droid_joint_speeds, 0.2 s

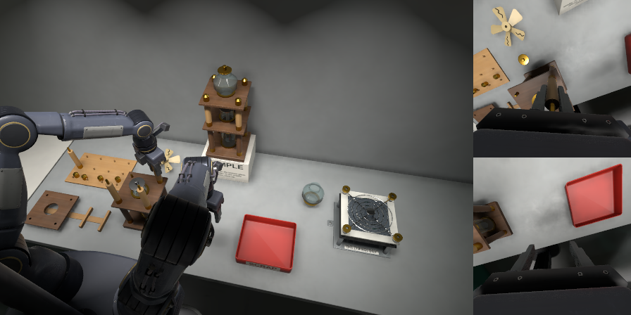R joints 15 3 14 124 -26 55 26, 328 -260 1051, 0 0 -100, -21 -98 0, 70. L joints -33 46 -1 83 -18 63 13, 472 -32 1035, 0 0 -100, -49 -87 0, 21. Torso joints 586. Base. Camera -116 -468 1887, 63 15 -77, 21 -98 -2

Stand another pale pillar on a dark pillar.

[0.00, 0.00, 0.00, 0.00, 0.00, 0.00, 0.00, 0.36, 0.00, 0.00, 0.00, -0.02, 0.01, 0.03, -0.01, 0.69, 0.000, 0.000, 0.000, 0.00]
